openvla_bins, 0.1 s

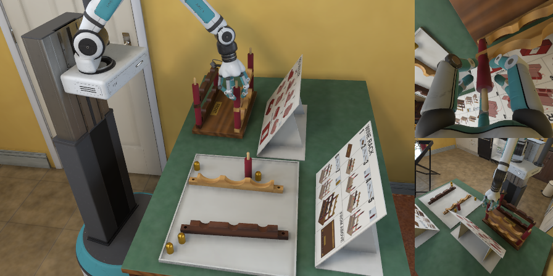R 120 -184 1627, 22 84 50, 97 -12 -22, 46, tips 0 -31 147, 29 -10 147, 18 25 147, -18 25 147, -30 -9 147. Base. Camera 1043, -7 -80 -60

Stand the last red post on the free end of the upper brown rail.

127 120 122 128 128 128 62 128 130 126 124 130 126 126 126 126 130 126 126 130 129 126 128 128 128
